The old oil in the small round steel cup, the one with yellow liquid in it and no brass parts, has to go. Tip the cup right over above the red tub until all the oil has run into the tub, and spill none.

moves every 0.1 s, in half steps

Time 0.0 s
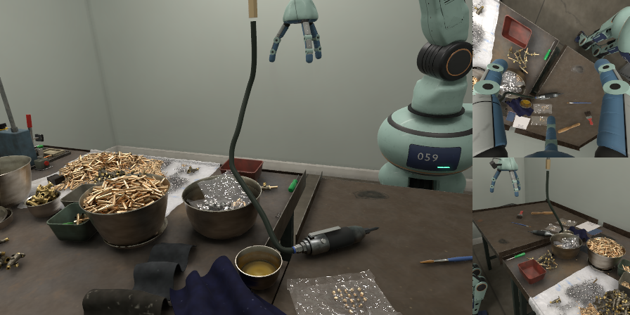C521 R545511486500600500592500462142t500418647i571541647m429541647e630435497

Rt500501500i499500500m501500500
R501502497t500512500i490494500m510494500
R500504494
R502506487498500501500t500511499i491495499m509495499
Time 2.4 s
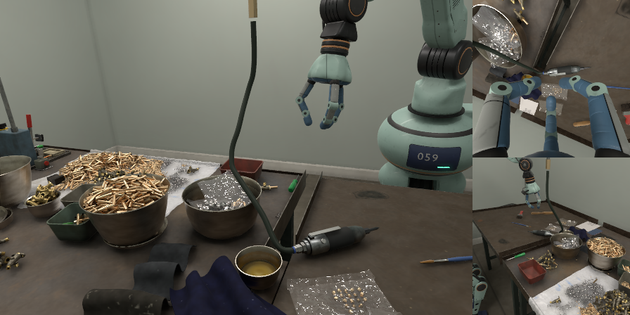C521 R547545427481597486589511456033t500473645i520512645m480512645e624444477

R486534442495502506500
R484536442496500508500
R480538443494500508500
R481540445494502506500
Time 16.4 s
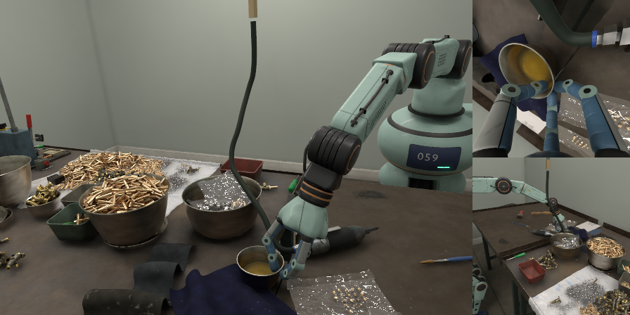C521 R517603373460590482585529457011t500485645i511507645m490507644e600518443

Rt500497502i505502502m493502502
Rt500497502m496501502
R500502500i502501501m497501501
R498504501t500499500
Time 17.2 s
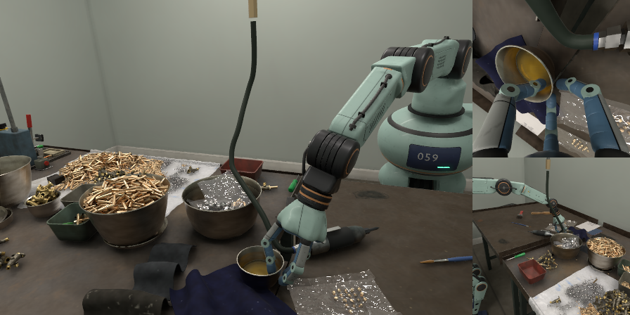C521 R517605373460590482585529457020t500482646i515509646m484509646e600520443

R498506501
hold
hold
hold
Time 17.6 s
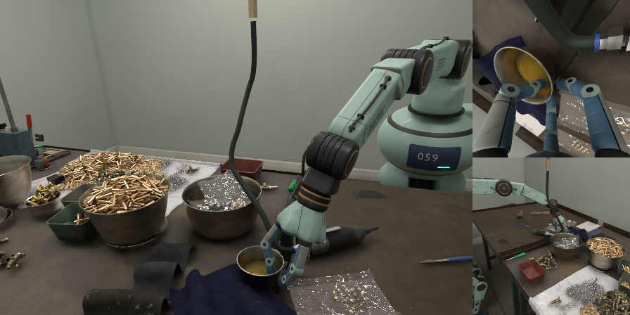C521 R517606374460590482585529457020t500482646i515509646m484509646e600521443

hold
Rt500504500i497498500m503498500
hold
Rt500504500i496498500m504498500
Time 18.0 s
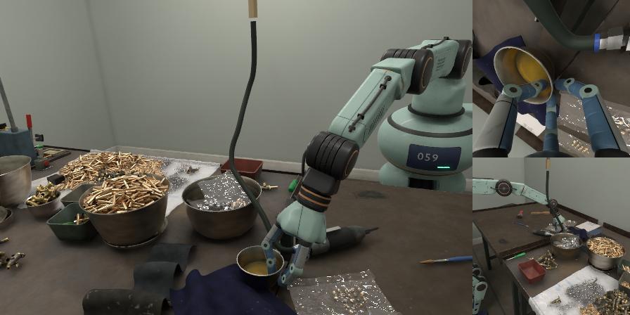C521 R517606374460590482585529457015t500485646i513508646m486508646e600521443

Rt500504500i496498500m504498500
Rt500504500i496498500m504498500
Rt500504500i496497500m504498500
Ri496497500m504498500
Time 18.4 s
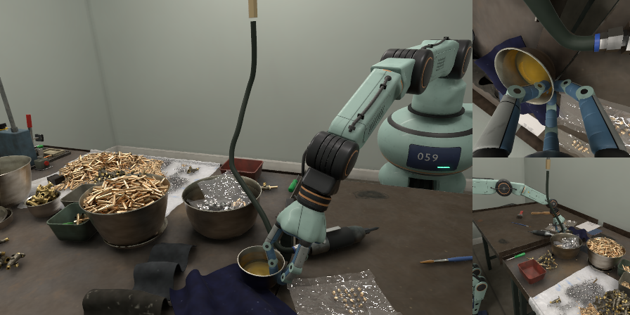C521 R517606374460590482585529457006t500489647i509506647m491506646e600521443

Rt500499500i496497500m504497500
Ri500499500m504497500
Ri501500500m504497500
Rt500502499i498499499m502499499
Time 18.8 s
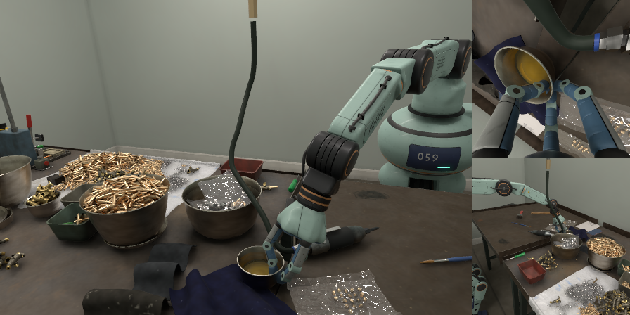C521 R517606373460590482585529457004t500488647i509505647m494504647e600521443

Rt500514493i482490489m516491489
Rt500525484i469482474m528483474
Rt500531477i463479462m535479462
Ri467479464
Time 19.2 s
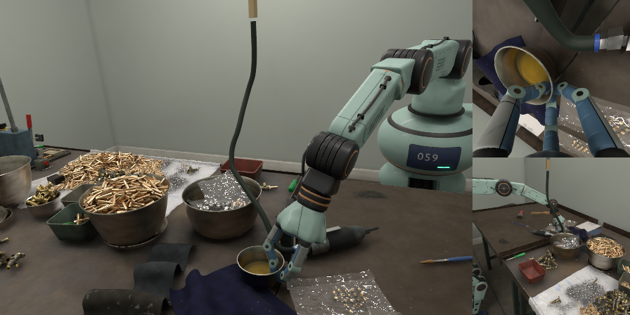C521 R517606374460590482585529457000t500491645i502503644m496502645e600521443

Rt500530478
Ri468479466
hold
hold
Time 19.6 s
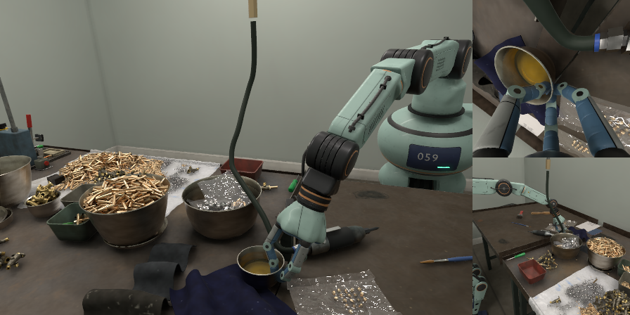C521 R517606374460590482585529457000t500491645i502503644m496502645e600521443

R500498500
hold
R500494500
R500492500
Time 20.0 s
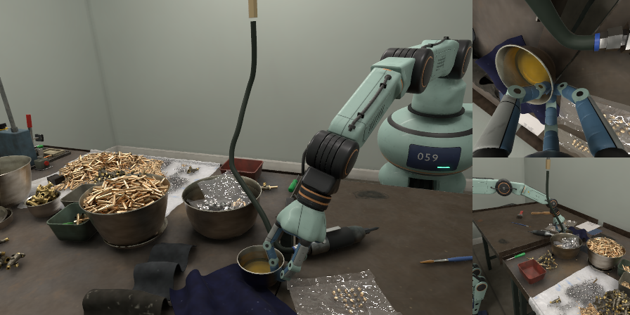C521 R517605373460590482585529457000t500491645i502504644m496502645e600520443

R500490500
R500490500
R501486502
R501484502
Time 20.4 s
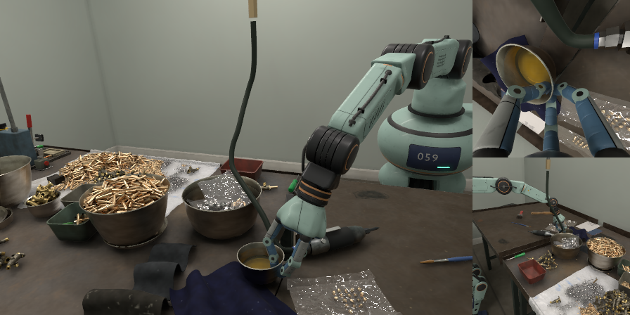C521 R517603374460590482585529457000t500491645i502504644m496502645e600518443

R500484500
R500488500
R500488500
R500490500
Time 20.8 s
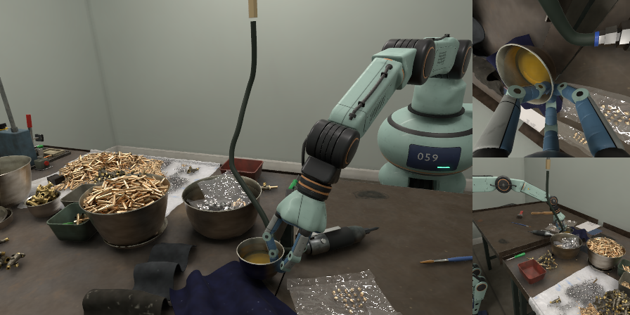C521 R517600374460590482585529457000t500491645i502504644m496502645e600515443

R500490500
R500492500
R500494500
Rm534481464
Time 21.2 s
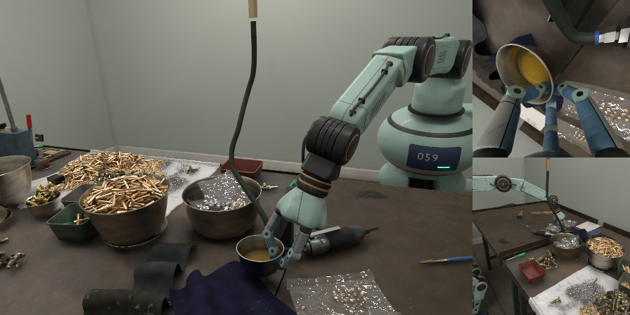C521 R517599374460590482585529457000t500491645i502504644m496502645e600514444

hold
hold
hold
hold
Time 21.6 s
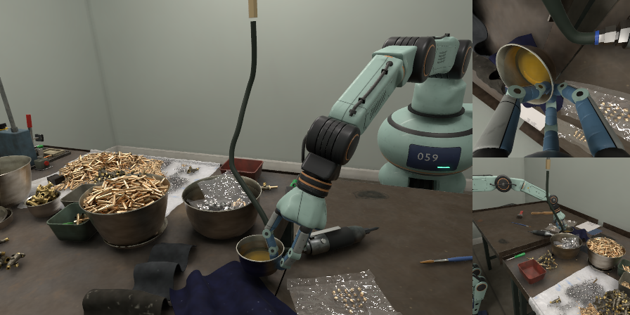C521 R517599374460590482585529457000t500491645i502504644m496502645e600514444

hold
R500496500502500499500
R500490500
R502486499504502499500
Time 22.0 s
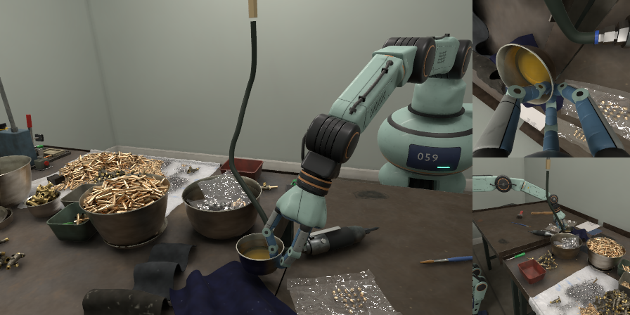C521 R517597374460590483585529457000t500491645i502504644m496502645e600514443

R503480501
R504474501504504499500
R504466501
R504462501504504499500
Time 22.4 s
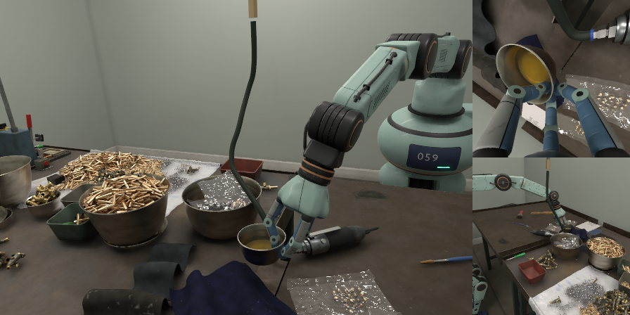C521 R518592374461591486585529456000t500491645i502504644m496502645e601512443

R508458504504506499500
R511458507504506499500
R512456511504506499500
R517458515504506499500
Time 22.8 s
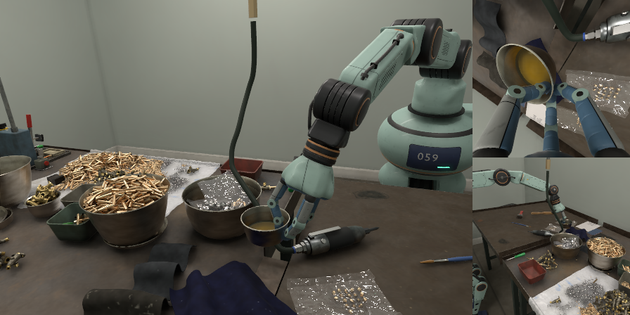C521 R520582376461592490583530453000t500491645i502504644m496502645e602505443

R523460520502506499500
R527464525502508499500
R530468528503508497500
R534472535503508497500
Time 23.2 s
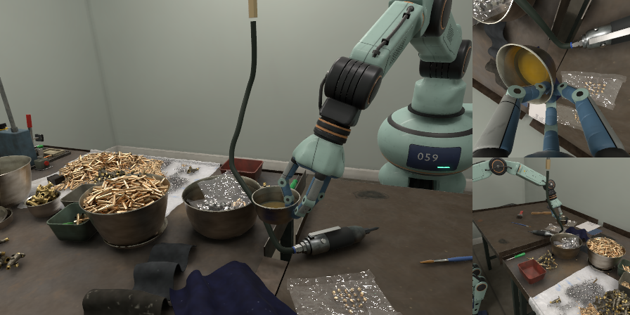C521 R526575382462592493580530448000t500491645i502504644m496502645e606490445

R536476539502508499500
R538480540500506500500
R539482542502506499500
R538484547502508499500
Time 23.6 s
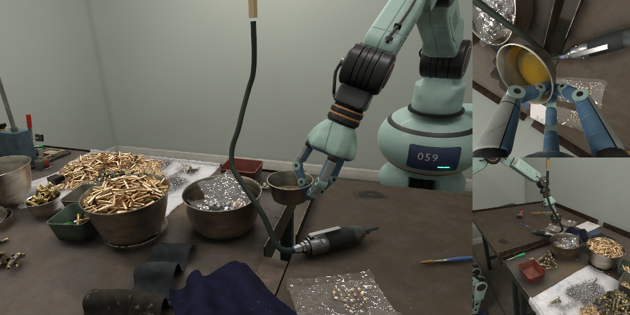C521 R534570391461592495577530444000t500491645i502504644m496502645e611475450

R537488549502508499500
R535490550500508500500
R533492550500508500500
R531492551502508499500
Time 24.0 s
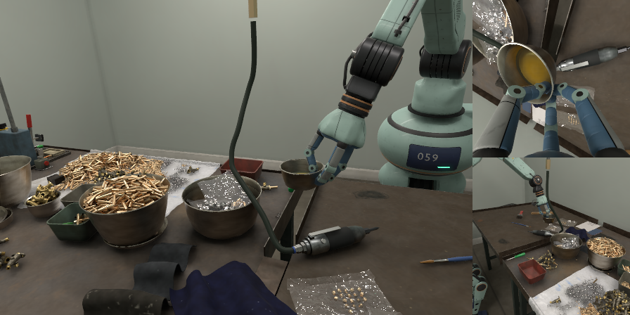C521 R542568403461592497574530440000t500491645i501504644m496502645e616463455

R529492552502508499500i469479466
R526492550502506499500
R523494552501506497500
R520496550501508497500
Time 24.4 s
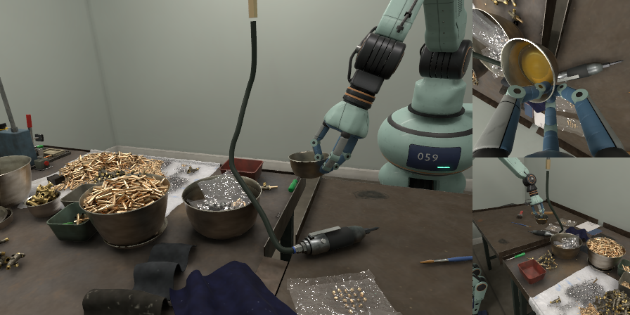C521 R547567414461592500571529436000t500491645i500504644m495501645e620456461

R518498551502508499500
R514498552500508500500i471479467
R513498555500508500500
R509498554502508499500
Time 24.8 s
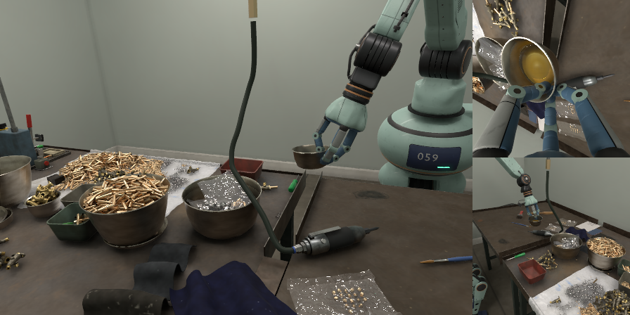C521 R550567426461592502567529432000t500491645i500504644m495501645e623450466

R506500553502508499500
R503502556502506499500
R501502556500506500500
R497502558500508500500
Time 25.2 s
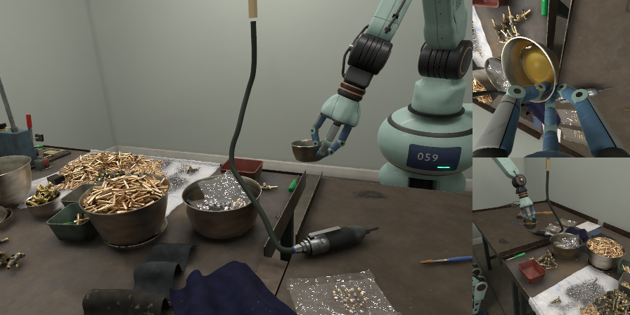C521 R550567439462592504564529429000t500491645i500504644m495501645e623447471

R493502557502508499500
R488504556503508501500
R486506555501508502500
R484506555500508500500
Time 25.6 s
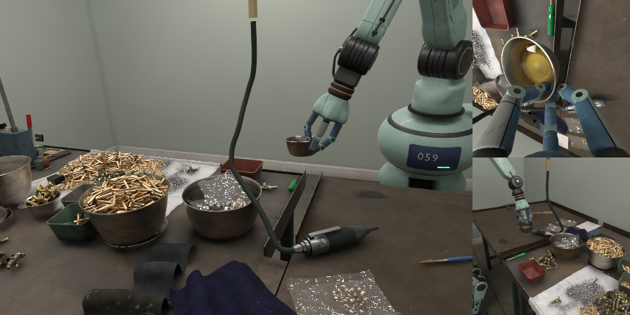C521 R547568451462592506559530425000t500491645i500504644m495501645e622446475

R480506555502506499500
R475508552502506499500
R471510549500508500500
R468510546501508502500
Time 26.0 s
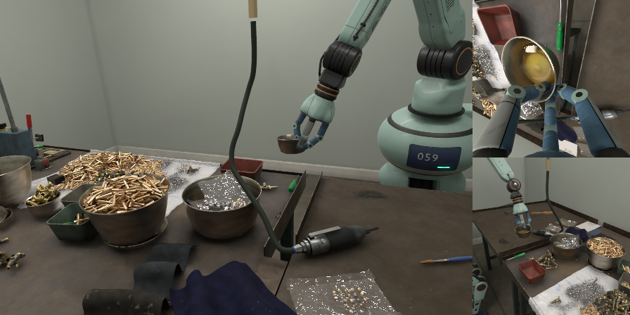C521 R542571462463592508555529422000t500491645i500504644m495501645e618446479

R465510543503508501500
R463514541502508499500
R463518537500508500500
R460518532501506502500
